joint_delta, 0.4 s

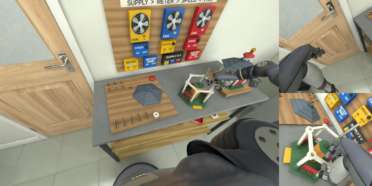R joints 87 108 -102 81 136 -57 -77, 343 -633 131, 10 3 -99, 86 51 10, 7, tips 18 31 107, 18 60 107, 6 45 62, -10 43 56, -22 42 51. L joints 90 87 -64 131 81 -83 44, 421 339 312, 0 0 -100, -100 0 0, 96, tips 15 12 123, 21 -106 124, 4 -106 125, -13 -107 122, -28 -104 102. Torso joints 711. Base. Camera 121 -33 599, 59 -27 -76, -41 -91 0

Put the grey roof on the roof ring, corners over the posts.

R466558563655449511598504t500497499i499505500m500499510r500496507l501498506 L503497503497503495499500 T497 B500500500
